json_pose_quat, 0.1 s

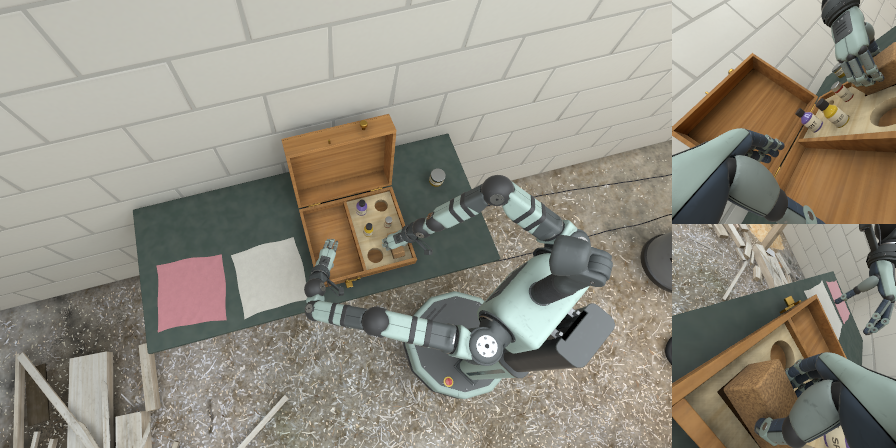R 489 65 917, 8 -23 -97, 49 86 -16, 41, tips 12 12 104, 18 66 105, 4 66 105, -10 66 103. L 618 279 973, 20 -35 -92, -47 79 -40, 81, tips 13 10 103, 18 -89 104, 3 -89 105, -11 -90 102. Base. Camera 276 567 2484, 26 -24 -94, -70 -71 -1
{"right": {"position": [0.489, 0.065, 0.917], "rotation": [0.066, 0.246, 0.962, -0.102], "gripper": 0.041, "thumb": [0.012, 0.012, 0.104], "index": [0.018, 0.066, 0.105], "middle": [0.004, 0.066, 0.105], "ring": [-0.010, 0.066, 0.103]}, "left": {"position": [0.618, 0.279, 0.973], "rotation": [0.053, -0.258, 0.944, -0.199], "gripper": 0.081, "thumb": [0.013, 0.010, 0.103], "index": [0.018, -0.089, 0.104], "middle": [0.003, -0.089, 0.105], "ring": [-0.011, -0.090, 0.102]}, "base": [0.000, 0.000, 0.000]}

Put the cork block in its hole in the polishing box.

{"right": {"position": [0.492, 0.065, 0.917], "rotation": [0.071, 0.245, 0.962, -0.095], "gripper": 0.026, "thumb": [0.012, 0.032, 0.100], "index": [0.018, 0.056, 0.104], "middle": [0.004, 0.059, 0.104], "ring": [-0.011, 0.062, 0.102]}}
